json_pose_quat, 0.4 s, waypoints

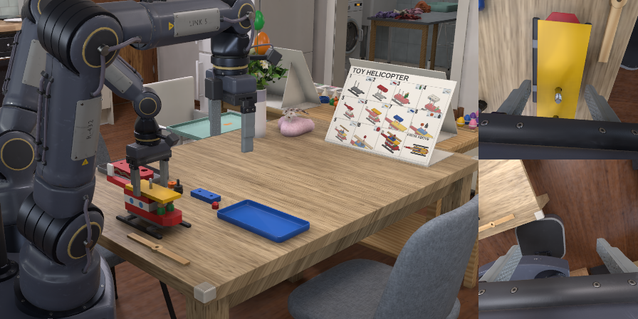R 385 -203 357, 0 0 -100, 0 -100 0, 110. L 399 251 102, 0 0 -100, -96 -27 0, 77. Base. Camera -161 -1186 693, 47 82 -32, 87 -50 0
{"right": {"position": [0.385, -0.203, 0.357], "rotation": [0.000, 1.000, 0.000, -0.001], "gripper": 0.110}, "left": {"position": [0.399, 0.251, 0.102], "rotation": [0.001, 0.798, -0.603, 0.000], "gripper": 0.077}, "base": [0.000, 0.000, 0.000]}

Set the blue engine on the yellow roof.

{"left": {"position": [0.412, 0.255, 0.145], "gripper": 0.056}}
